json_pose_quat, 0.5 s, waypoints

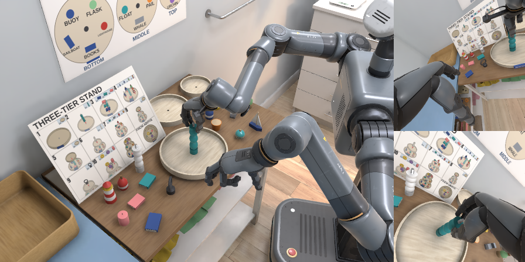R 600 122 148, 0 0 -100, 79 -61 0, 30, tips 17 23 123, 26 69 124, 6 69 124, -13 41 58. L 422 435 265, 0 0 -100, -100 0 0, 96, tips 17 13 122, 29 -106 123, 6 -107 125, -13 -40 67. Base. Camera 392 1018 970, 16 -72 -68, -98 -21 0
{"right": {"position": [0.600, 0.122, 0.148], "rotation": [0.001, 0.898, 0.441, -0.002], "gripper": 0.030, "thumb": [0.017, 0.023, 0.123], "index": [0.026, 0.069, 0.124], "middle": [0.006, 0.069, 0.124], "ring": [-0.013, 0.041, 0.058]}, "left": {"position": [0.422, 0.435, 0.265], "rotation": [0.001, 0.707, -0.707, 0.000], "gripper": 0.096, "thumb": [0.017, 0.013, 0.122], "index": [0.029, -0.106, 0.123], "middle": [0.006, -0.107, 0.125], "ring": [-0.013, -0.040, 0.067]}, "base": [0.000, 0.000, 0.000]}

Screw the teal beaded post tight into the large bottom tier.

{"right": {"rotation": [-0.004, 0.609, 0.793, -0.003], "gripper": 0.029, "thumb": [0.017, 0.024, 0.123], "ring": [-0.013, 0.041, 0.057]}}
